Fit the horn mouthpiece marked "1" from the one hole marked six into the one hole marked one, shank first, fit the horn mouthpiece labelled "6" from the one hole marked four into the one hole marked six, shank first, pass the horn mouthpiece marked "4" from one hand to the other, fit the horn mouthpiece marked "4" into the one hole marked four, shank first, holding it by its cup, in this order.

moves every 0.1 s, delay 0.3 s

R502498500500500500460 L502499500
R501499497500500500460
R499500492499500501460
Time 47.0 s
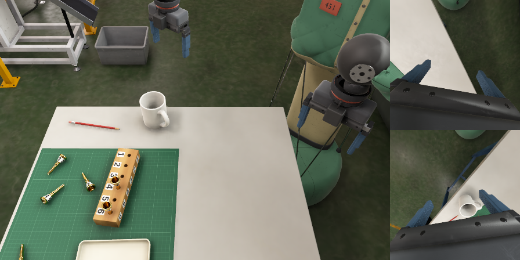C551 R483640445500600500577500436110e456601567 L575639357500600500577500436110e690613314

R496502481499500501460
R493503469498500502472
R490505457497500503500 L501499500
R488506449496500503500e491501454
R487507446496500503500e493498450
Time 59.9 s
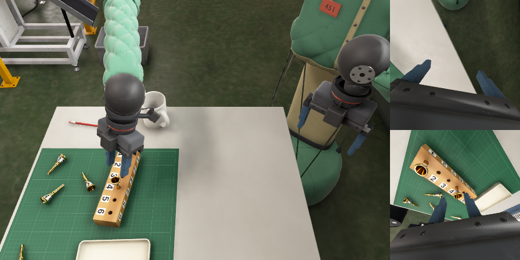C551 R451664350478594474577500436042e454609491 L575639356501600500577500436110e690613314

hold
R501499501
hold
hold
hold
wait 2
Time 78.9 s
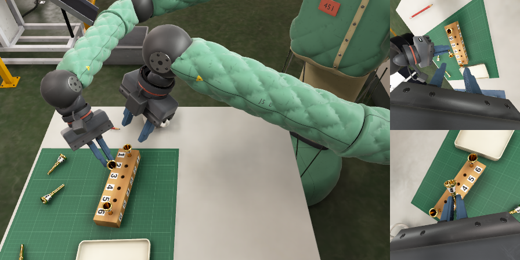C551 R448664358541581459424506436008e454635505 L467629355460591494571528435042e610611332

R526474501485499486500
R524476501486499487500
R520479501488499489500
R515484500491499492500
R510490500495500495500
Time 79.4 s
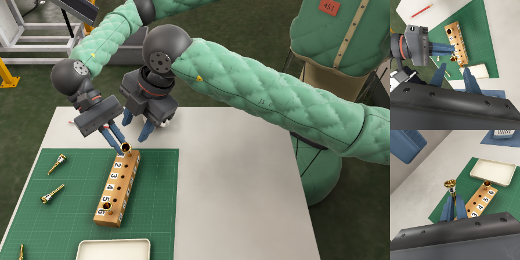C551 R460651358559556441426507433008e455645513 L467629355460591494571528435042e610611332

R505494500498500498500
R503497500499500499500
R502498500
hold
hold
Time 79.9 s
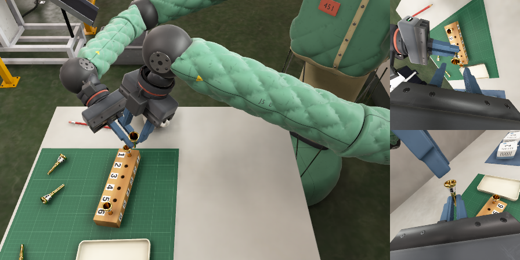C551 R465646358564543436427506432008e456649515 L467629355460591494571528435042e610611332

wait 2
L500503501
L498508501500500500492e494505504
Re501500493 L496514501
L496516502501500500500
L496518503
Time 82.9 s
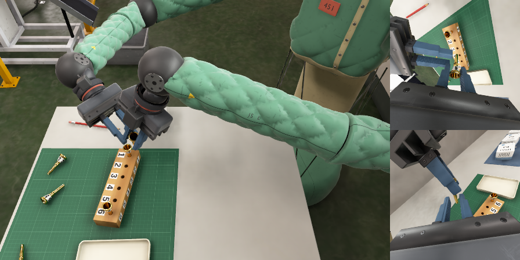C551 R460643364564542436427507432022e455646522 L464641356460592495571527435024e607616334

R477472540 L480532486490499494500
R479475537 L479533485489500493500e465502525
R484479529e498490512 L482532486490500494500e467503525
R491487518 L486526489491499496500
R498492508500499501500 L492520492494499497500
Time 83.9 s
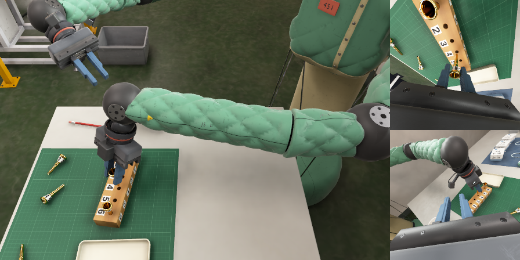C551 R444625392564543436428506431022e453637540 L449666346474592472575501433024e590618347

R501498500 L502498501
hold
hold
hold
L501498500
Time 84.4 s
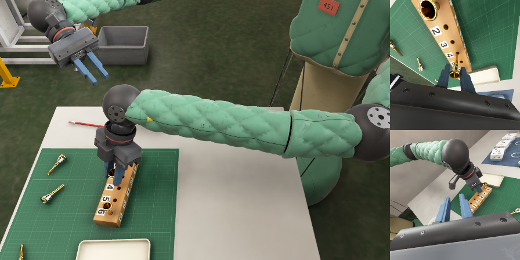C551 R444625392564543436428506431022e453637540 L449667347474592472575501433024e590618347

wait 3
L502499500499500500500
L502500499498500499500
L501501500
L501503500
L502504500
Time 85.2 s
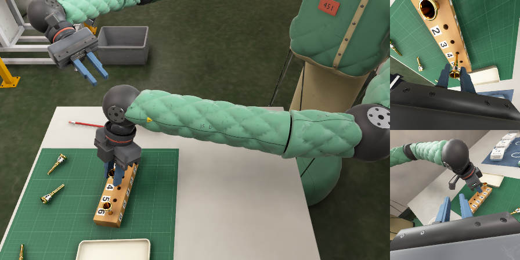C551 R444625392564543436428506431022e453637540 L449667346474592471575500433024e590618347

L502504500
L502504501
L502504501
L501504501
L501504500
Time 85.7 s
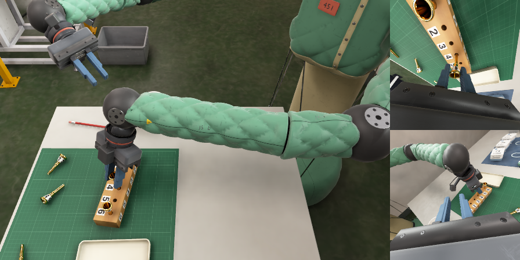C551 R444625392564543436428506431022e453637540 L449670346475592470575499433024e590620347

L502505500
L502504500
L502504500
L501503501
L501503500
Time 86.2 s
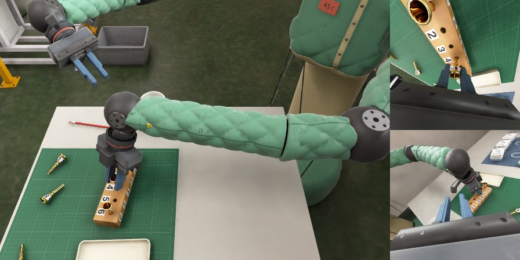C551 R443625392564543436428506431022e453637540 L449673346475592470575499433024e590622347

L501501501
L502499500
hold
hold
L501498501500500500518
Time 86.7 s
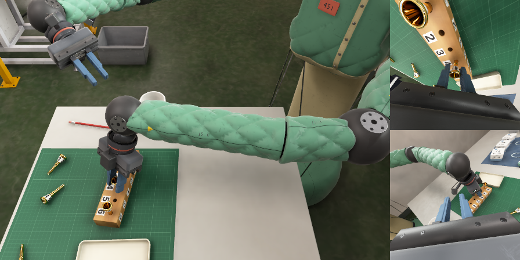C551 R444625392564543436428506431022e453637540 L449675346475592470575499433024e590623348

hold
hold
L502498500
L502496500
L502489500e490496507
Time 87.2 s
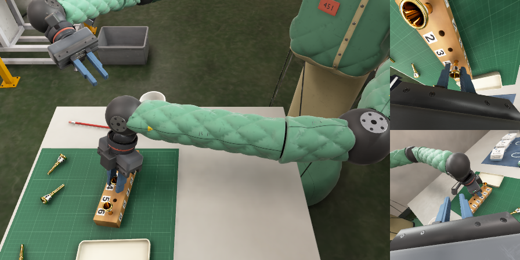C551 R444625392564543436428506431022e453637540 L449675346475592470575499433041e589623348

L502479500e491490506
L503466502
L505459505
L507455507
L508458508e496482503
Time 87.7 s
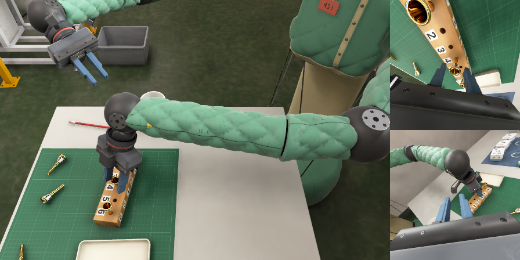C551 R444625392564543436428506431022e453637540 L449670346475592470575499433042e590618347

L507466507
L505475505
L503487503
hold
L502499501
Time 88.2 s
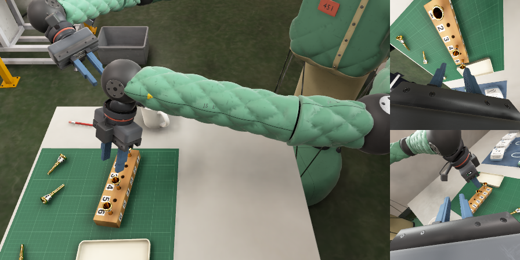C551 R444625392564543436428506431022e453637540 L452651349475592470575499433042e591609345

hold
hold
hold
hold
hold
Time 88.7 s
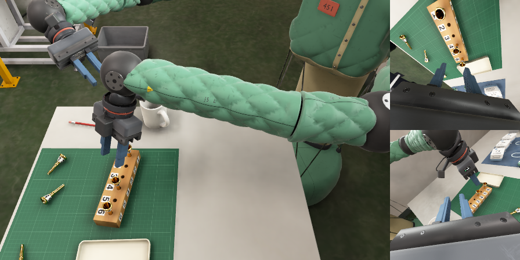C551 R444625392564543436428506431022e453637540 L452649350475592470575499433042e591608345

hold
hold
hold
hold
hold
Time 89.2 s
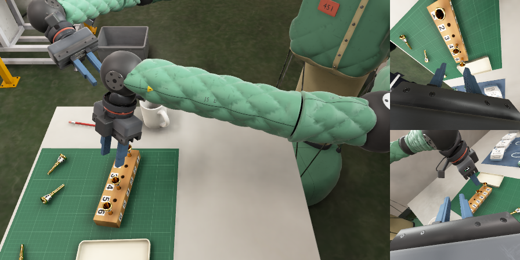C551 R444625392564543436428506431022e453637540 L452649350475592470575499433042e591608345

done
